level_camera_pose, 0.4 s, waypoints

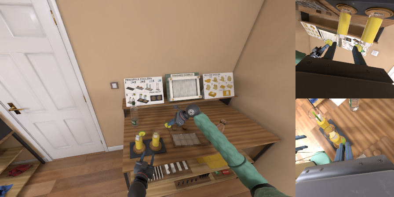R 166 558 555, -61 76 22, 33 0 94, 6. L 4 652 366, 27 14 95, -96 0 27, 50. Base. Camera 802, 0 51 86, 100 0 0
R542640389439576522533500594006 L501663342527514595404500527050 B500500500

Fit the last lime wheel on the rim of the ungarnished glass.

R526636384436577491485500599000
